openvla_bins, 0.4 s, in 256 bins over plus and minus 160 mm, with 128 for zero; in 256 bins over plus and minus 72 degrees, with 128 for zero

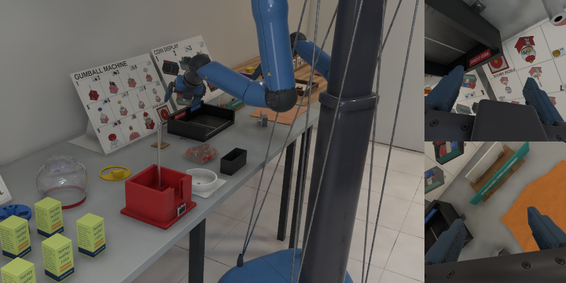R 219 -265 2067, -50 56 66, 83 9 55, 94. L -118 -152 1817, -35 45 82, -94 -17 -31, 94. Base. Camera 1508, 4 -92 -39

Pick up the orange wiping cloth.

147 135 139 98 160 157 255 128 128 128 128 128 128 255 128 128 128
